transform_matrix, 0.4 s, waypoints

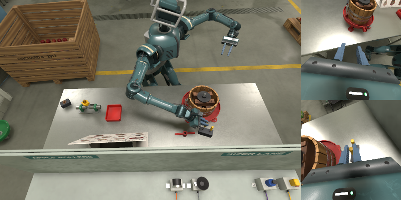R 609 -320 154, 69 45 -57, 54 -84 -1, 12. L 437 234 234, 21 -76 -62, -96 -26 -1, 34. Base. Camera 660 -859 1116, -38 40 -84, 77 64 -5
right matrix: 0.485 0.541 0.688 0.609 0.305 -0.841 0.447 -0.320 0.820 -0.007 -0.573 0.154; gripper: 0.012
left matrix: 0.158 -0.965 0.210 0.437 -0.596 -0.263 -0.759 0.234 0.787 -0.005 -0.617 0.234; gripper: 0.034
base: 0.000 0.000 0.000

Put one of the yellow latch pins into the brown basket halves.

right matrix: 0.483 0.540 0.689 0.609 0.307 -0.842 0.445 -0.321 0.820 -0.004 -0.572 0.186; gripper: 0.000
left matrix: 0.160 -0.965 0.210 0.437 -0.595 -0.264 -0.759 0.234 0.788 -0.003 -0.616 0.234
